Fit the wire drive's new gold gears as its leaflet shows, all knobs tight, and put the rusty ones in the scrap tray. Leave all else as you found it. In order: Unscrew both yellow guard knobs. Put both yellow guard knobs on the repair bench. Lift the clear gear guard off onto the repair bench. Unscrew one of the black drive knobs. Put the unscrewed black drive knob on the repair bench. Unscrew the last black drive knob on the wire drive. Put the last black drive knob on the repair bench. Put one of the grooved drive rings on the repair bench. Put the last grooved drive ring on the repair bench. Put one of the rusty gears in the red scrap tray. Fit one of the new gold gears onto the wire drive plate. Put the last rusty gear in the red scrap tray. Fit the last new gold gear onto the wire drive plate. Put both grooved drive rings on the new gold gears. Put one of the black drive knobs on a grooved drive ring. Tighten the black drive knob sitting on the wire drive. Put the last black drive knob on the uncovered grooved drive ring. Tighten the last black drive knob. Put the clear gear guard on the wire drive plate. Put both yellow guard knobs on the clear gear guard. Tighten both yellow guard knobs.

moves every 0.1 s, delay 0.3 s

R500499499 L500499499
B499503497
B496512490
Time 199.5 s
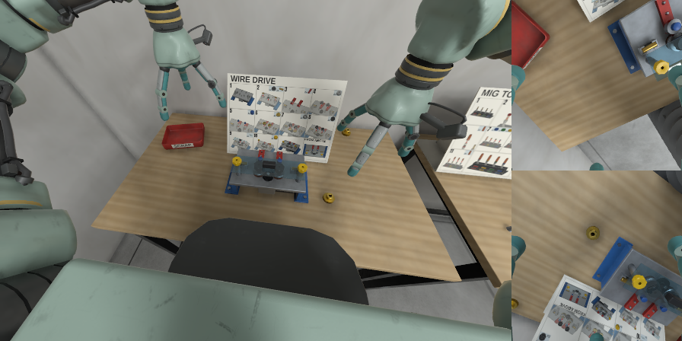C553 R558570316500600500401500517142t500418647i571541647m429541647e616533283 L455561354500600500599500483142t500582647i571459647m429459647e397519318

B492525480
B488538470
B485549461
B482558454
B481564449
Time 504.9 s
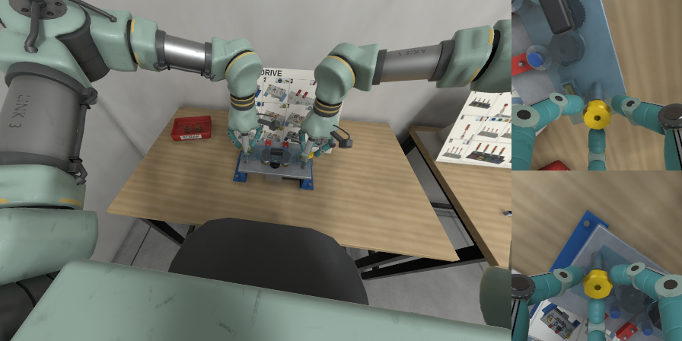C553 R538598339500600500402500478036t500474646i522513646m477513646e593519298 L489598347500600500534500406037t500527647i523486646m477487647e423522328

R500499499500422500500 L500499498500423500500
R500498499501422500500 L500499499500423500500
R500498499501422500500 L500499499500423500500
R500498498501423500500 L500499499500422500500
R500499498500423500500 L500498499500422500500
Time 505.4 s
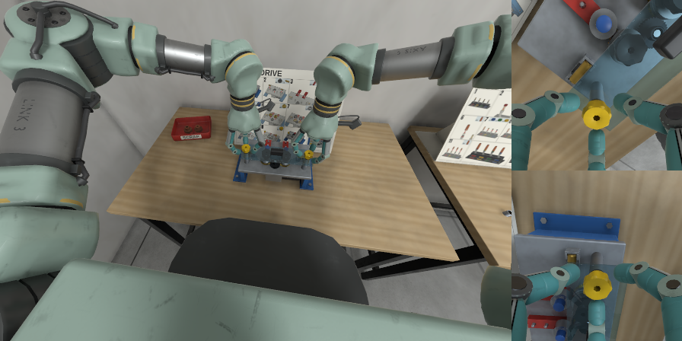C553 R538598339500600500461500408039t500473646i524514647m476514647e592518298 L489598347500600500596500472039t500527647i524486646m476486647e422525329

R499499499500423500500 L500498498500422500500
R499499499500422500500 L500499499500422500500
R500499499500422500500 L500499498500422500500e501508502
R500499499500422500500 L500499499500423500500
R500499499500422500500e497497500 L500498499500423501500
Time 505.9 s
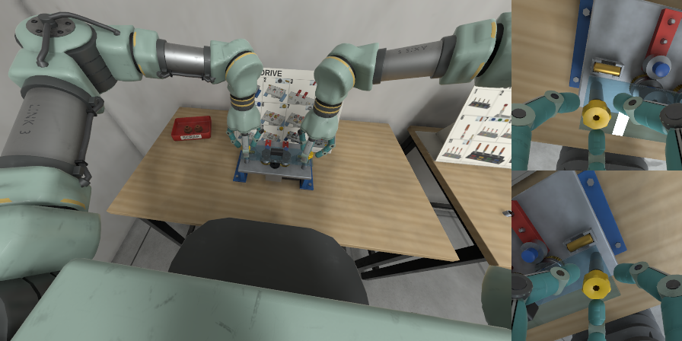C553 R538598339500600500568500426039t500473646i524514647m476514647e592517298 L489598347500600500564500577039t500527647i524486646m476486647e421529330

R500498499500422500500 L500499499500423500500
R500498499500423500500 L500499499500422500500
R500499499500423500500 L499499499500422500500
R500499499500423500500 L499499499500422500500
R500499499500422500500 L499499499500422500500
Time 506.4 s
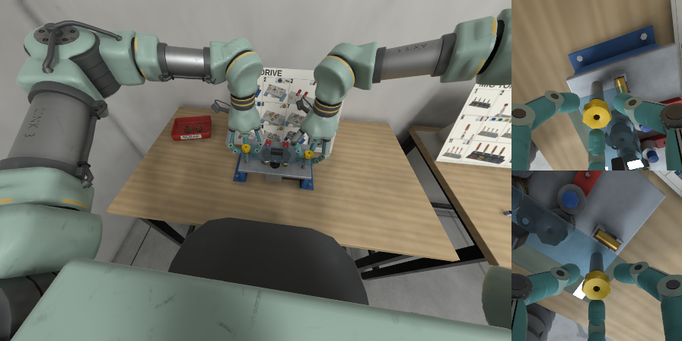C553 R538598339500600500597500522039t500473646i524514647m476514647e591515297 L489598347500600500466500594039t500527647i524486646m476486647e421532331

R500499499500422500500 L500499499500422500500
R500499499500422500500 L500499498500423500500
R500499498500435500500 L500499498500435500500
R500499498500457500500 L500499499500457500500
hold
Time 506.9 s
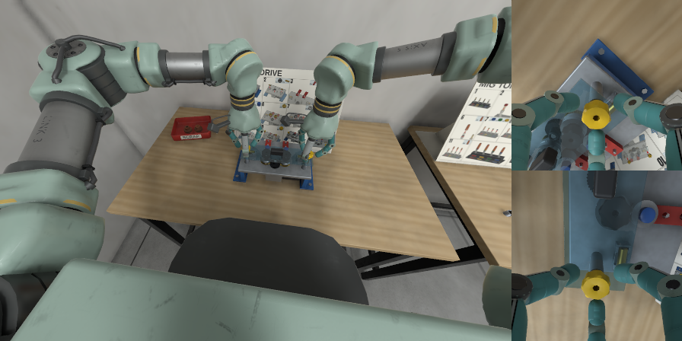C553 R538598339500600500530500596039t500473646i524514647m476514647e591515297 L489598347500600500402500517039t500527647i524486646m476486647e420537331

R500498499
hold
hold
R499499499500500500500t500504500i496497500m504497500 Lt500495500i497501501m504502500
R499499500t500510500i495497500m505497500 L501498498i491505501m509505500
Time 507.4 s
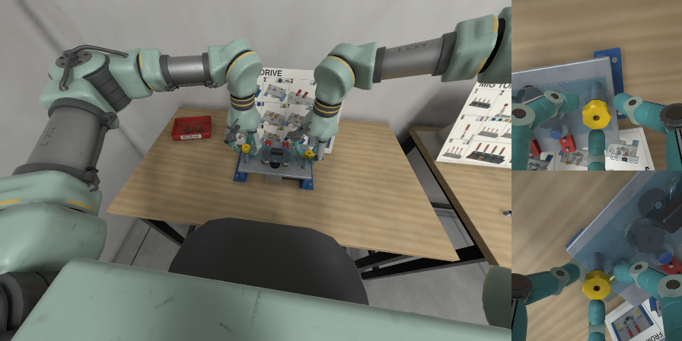C553 R538598338500600500492500600039t500473646i524514647m476514647e591515297 L489598347500600500402500480039t500527647i524486646m476486647e420539332

Ri495497500m505497500 Lt500494500i491505500m509505500
Rt500505500i495497500m505497500 Lt500494500i495503500m505503500
R500498499t500499500i495497500m505497500 L500498499t500497499i498501499
R500499500500504500500t500506497i493496496m507496496 L500498499500504500500t500493497i490506495m510506495
R500499499500523500500t500515493i484491491m516491491 L500499499500523500500t500486493i481511489m519511489
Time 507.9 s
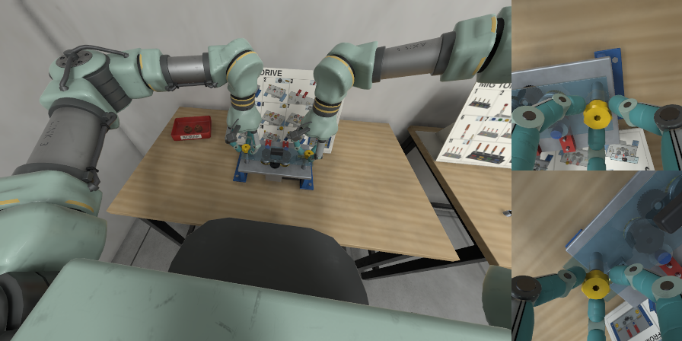C553 R538598339500600500492500600026t500479647i518511647m482510647e591515298 L489598347500600500402500480025t500521647i517490647m482490647e420539332

R500499499500546500500t500523489i477487484m524487484e498500501 L500499499501546500500t500481490i476514484m525514484
R500498499501565500500t500524487i475486483m524486483 L500498499501565500500t500484492i479513487m522511487
R500498499501574500500i475485482m524485482 L499498499501574500500i481512488m520510488
R500498499501577500500m524485483 L499498499500577500500t500484492i480513487m521510487
R500498500500577500500 L500498499500577500500t500482491i477515485m524512485
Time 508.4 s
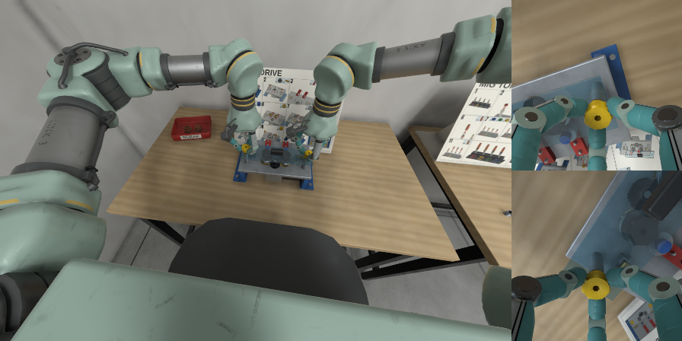C553 R538598339500600500538500593021t500481646i515510646m485509645e590515297 L489598347500600500403500526021t500520646i515490646m484491646e420537331

R499498500500578500500 L500498499500578500500t500480489i475516482m527514482
R499498500500578500500 L500498499500578500500t500479488i474517481m527514481
R500498500500578500500 L500498500500578500500
R500498500501578500500 L500498500500578500500
R500498500500578500500e498500501 L500498499500577500500
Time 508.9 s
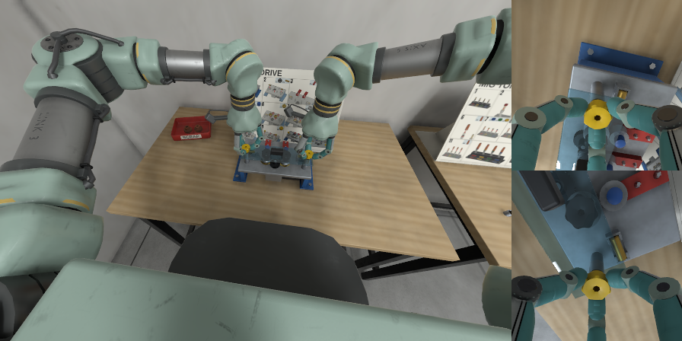C553 R538598339500600500599500514020t500481646i515510645m484509645e591516298 L489598347500600500474500597021t500519646i515491646m485491646e421532331

R500498500500578499500i476483483m525485483 L500497499500577500500
R500498500500578500500 L500498499500578500500
R500498500500577499500 L500498499500578500500
R500498500501577500500 L501498499500578499500
R500498500500577500500 L501498499500578499500
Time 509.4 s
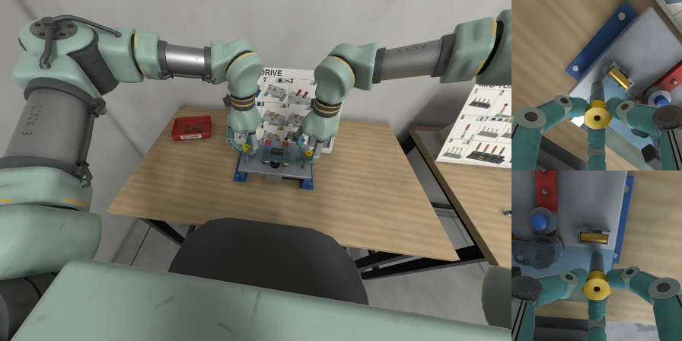C553 R538598339500600499569500428020t500482646i515510645m484509645e591516298 L489598347500600500563501578021t500519645i515490646m485491646e422528330

R500498500500578500500 L501498499500578499500
R500498499500578500500i476482482m524483483 L501498499500578500500
R500498499500578499500 L501498499500578500500
R500498499500578499500 L501498499500578500500
R500498500500578500500 L501498499500578500500
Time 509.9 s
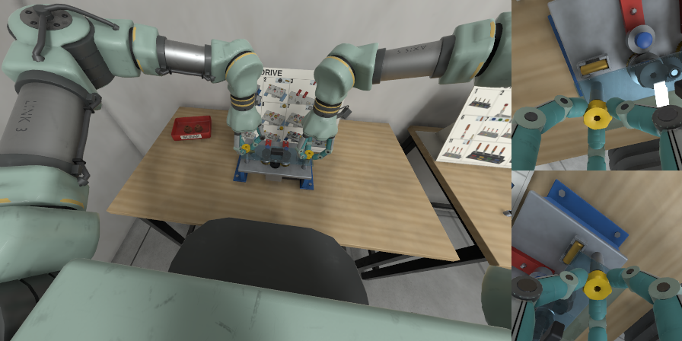C553 R538598339500600500473500404020t500482646i516510646m485510645e592517298 L489598347500600500599500484020t500519645i515490646m485491646e422524329

R500498500500578500500 L501498498500577500500
R500498499501578500500 L501498498500577500500
R500498499500578500500e499502502 L501498498500577500500
R500498499500578500500 L500498498500578500500
R500498499500574500500 L500498498500574500500
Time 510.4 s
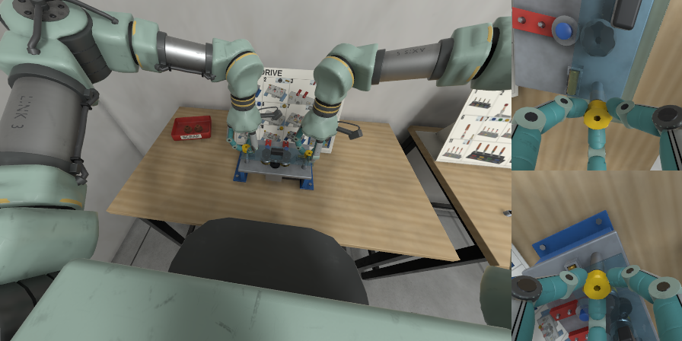C553 R538598339500600500401500486020t500481646i516510646m485509645e592519298 L489598347500600500526500404021t500519645i515490646m484491646e423522328

R500498499500554500500 L500498498500555500500
R500498499500532500500 L500498498500532500500i474519481m528513481
Rm522484484
hold
hold
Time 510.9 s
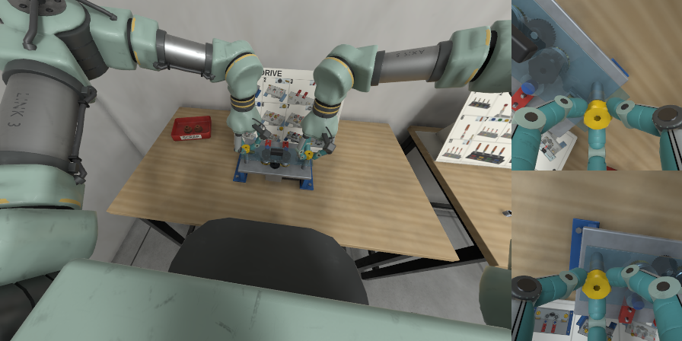C553 R538598339500600499419500558020t500481646i516509646m485509645e593520298 L489598347500600500452500412021t500519645i515490646m484491646e423520328

hold
Rt500512495i487490492m512491493 Lt500489495i486510492m515508492
R500498499501496500500t500501500i499500500m501500500 L500498498500496500500t500501500i499500500m501500500
R500498499501478500500t500499500i501501500m499501500 L500498498500478500500t500502500i501499500m499499500
R500498499501456500500t500498500i502501500m498501500 L500498498499456500500t500503500i502499500m498499500
R500499499500439500500t500497499i503501499m497502499 L500499499499439500500t500503499i503498499m497499499
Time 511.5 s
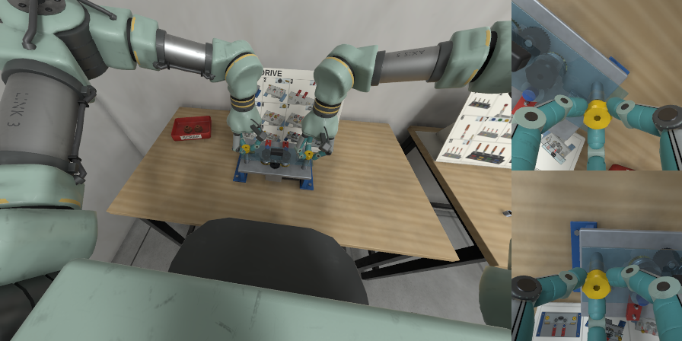C553 R538598339500600500420500560023t500480647i517510646m484509646e593520298 L489598347500600500450500413023t500520646i516490646m484490647e423520328

R500499498500430500500t500494500i505502500m494503500 L500499499500430500500t500505500i506497499m494498499
R500499498500428500500i506502500m494504501 L500499499500428500500t500504501i506497500m493498500
R500499498500427500500i504502500 L500498499500427500500t500503501m495498500
R500499499500427500500i502501500 L499498499500427500500t500502501
R499499499500427500500 L499499499500427500500
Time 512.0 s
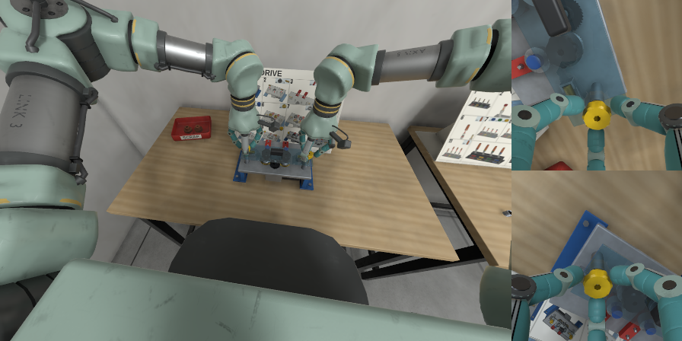C553 R538598339500600500400500493034t500474646i522513646m479512646e593519298 L489598347500600500520500402034t500525646i522487646m478487646e423522328

R499499499500427500500m499500500 L499499499500427500500
R500499499501427500500 L500499499500427500500
R500498499501427500500 L500499499501427500500
R500498498501427500500e496496500 L500498499500427500500
R500498498500427500500 L500499498500427500500
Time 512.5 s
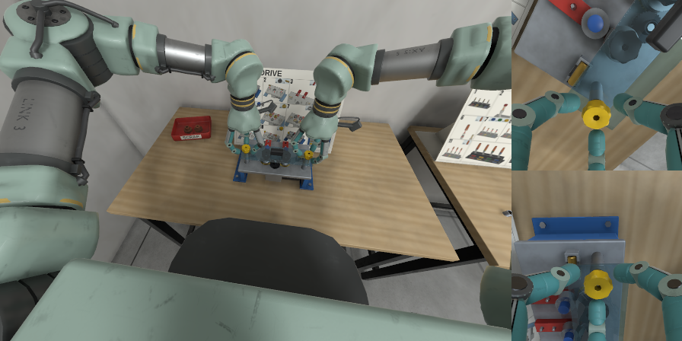C553 R538598339500600500460500408038t500473647i524513646m476514647e592518298 L489598347500600499596500471039t500527647i524486646m476486646e422524329

R500499498500427500500 L500499499500427500500
R500499499500427500500 L500499499500427500500
R500499499500427500500 L500499499500427500500
R500499499500426500500 L500499499500427500500
R500499499500426500500 L500499498500426500500e501507502
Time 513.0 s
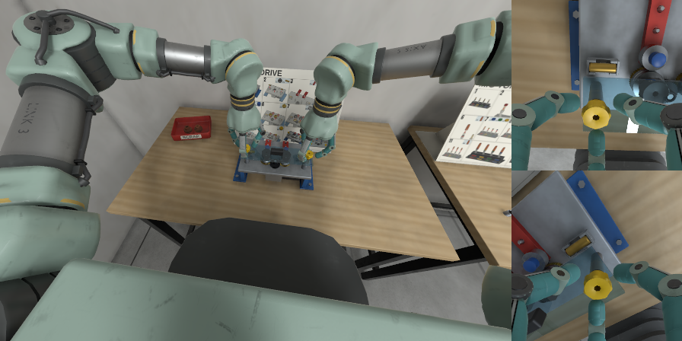C553 R538598339500600500546500411038t500473647i524513646m476514647e591517298 L489598347500600500583500556039t500527647i524486646m476486646e421527330

R500499499500427500500 L500498499500426500500
R500498499500427500500 L500498499500427500500
R500498499500427500500 L500499499500427500500
R500498499500427500500 L500499499500427500500
R500499499500427500500 L499499499500427500500
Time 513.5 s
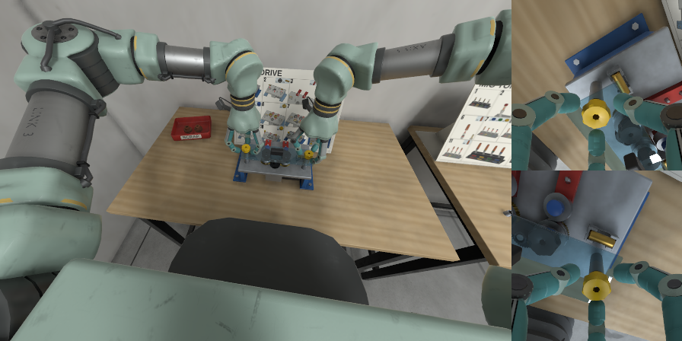C553 R538598339500600500600500499038t500473647i524513646m476514647e591516298 L489598347500600500489500599039t500527647i524486646m476486646e421530330

R500499499500427500500 L499499499500427500500
R500499499500427500500 L500499498500427500500
R500499499500430500500e497498501 L500499498500430500500
R500499499500449500500 L500499498500449500500
R500499499500470500500 L500499499500470500500
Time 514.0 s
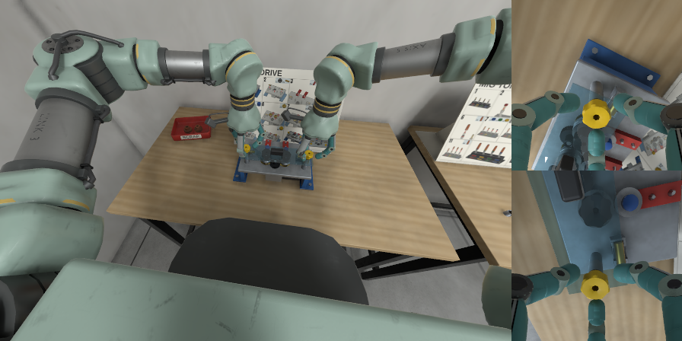C553 R538598339500600500564500577038t500473647i524513646m476514647e591516298 L489598347500600500416500554039t500527647i524486646m476486646e420535331

hold
hold
hold
hold
R499498498500500501500t500508500i494497501m507496500 Lt500492500i494504500m506504500
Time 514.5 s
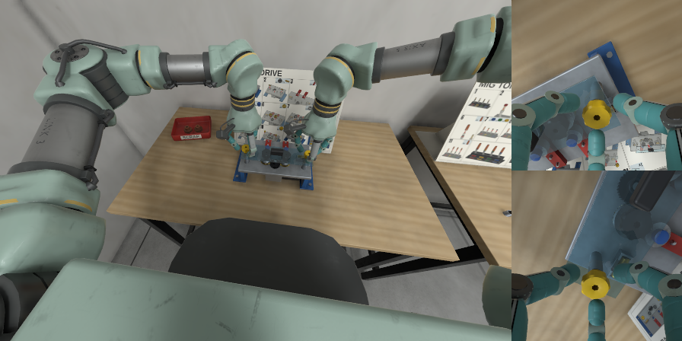C553 R538598339500600500523500597038t500473647i524513646m476514647e590515298 L489598347500600500401500511039t500527647i524486646m476486646e420537331

Rt500502499i498499499m503498499 Lt500490500i491505500m509505500
Rt500510497i488493496m513493495 Lt500495500
R500498498t500505500i496498500m504498500 L500498499i496502500m504502500
Rt500503501i498499501 Lt500498499i499501500m500500499
R500498498500504500500t500501499i498499499m503498499 L500498499500504500500t500488495i489507494m510506494
R500500499500522500500t500510494i486492492m514491491 L500499499500522500500t500479490i478513486m521512487
